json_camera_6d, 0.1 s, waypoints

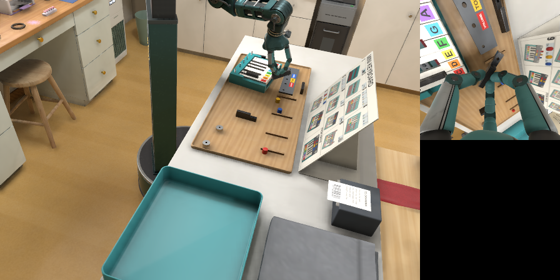R 271 -271 1388, 20 86 46, 29 40 -87, 8, tips 0 -18 152, 8 5 150, -8 5 149. Base. Camera 1575, 7 -75 -65
{"arm": {"position": [0.271, -0.271, 1.388], "rotation": [0.935, -0.311, 0.171, 0.292, 0.397, -0.870], "gripper": 0.008, "thumb": [0.000, -0.018, 0.152], "index": [0.008, 0.005, 0.150], "middle": [-0.008, 0.005, 0.149]}, "base": [0.000, 0.000, 0.000]}

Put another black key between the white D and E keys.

{"arm": {"position": [0.226, -0.297, 1.418], "rotation": [0.637, -0.514, 0.574, 0.711, 0.104, -0.696], "gripper": 0.000, "thumb": [0.000, 0.002, 0.142], "index": [0.000, -0.005, 0.143], "middle": [-0.004, -0.005, 0.145]}, "base": [0.000, 0.000, 0.000]}
